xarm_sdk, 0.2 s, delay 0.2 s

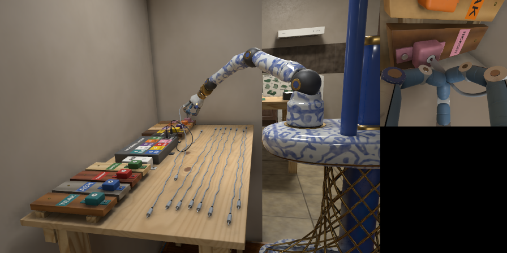R 682 -452 92, 67 -19 -72, 68 -24 69, 1, tips 0 -5 129, 10 5 133, -8 5 133. Base. Camera 244 1155 395, 25 -94 -23, -97 -24 -6
arm.set_servo_cartesian([681.6, -451.6, 91.7, 136.3, -1.8, 72.6])
arm.set_gripper_position(7)
arm.move_thumb(0.0, -5.5, 129.2)
arm.move_index(9.5, 5.1, 132.6)
arm.move_middle(-8.5, 4.5, 133.1)
base.move(0.0, 0.0, 0.0)

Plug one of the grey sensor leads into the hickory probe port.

arm.set_servo_cartesian([681.2, -451.2, 73.3, 136.6, -1.8, 72.5])
arm.set_gripper_position(0)
arm.move_thumb(0.0, 1.0, 125.0)
arm.move_index(-7.5, -4.2, 118.6)
arm.move_middle(8.4, -5.0, 118.9)
base.move(0.1, 0.0, 0.0)
